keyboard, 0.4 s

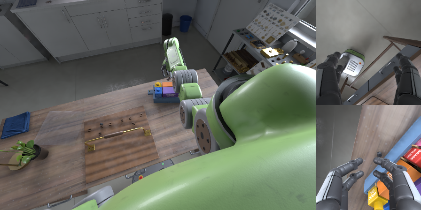R 77 690 652, -1 100 -1, 61 0 -79, 24, tips 18 -20 147, 18 20 147, -18 20 147, -18 -20 147. L -532 657 -338, 0 100 0, -84 0 55, 126, tips 18 74 147, 18 -74 147, -18 -74 147, -18 74 147. Base. Head -30 60. Camera 782, 0 87 50, 100 0 0

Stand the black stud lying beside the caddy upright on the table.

R> d16 f13 s5 q16 x1
